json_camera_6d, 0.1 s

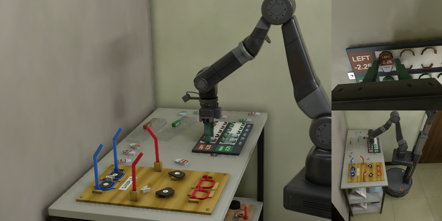R 162 97 2059, 4 96 28, 30 -28 91, 40. Base. Camera 720, -4 -96 -29
{"arm": {"position": [0.162, 0.097, 2.059], "rotation": [-0.953, -0.047, 0.300, 0.301, -0.284, 0.911], "gripper": 0.040}, "base": [0.000, 0.000, 0.000]}

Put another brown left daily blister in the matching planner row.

{"arm": {"position": [0.157, 0.082, 2.052], "rotation": [-0.954, -0.046, 0.296, 0.296, -0.284, 0.912], "gripper": 0.040}, "base": [0.000, 0.000, 0.000]}
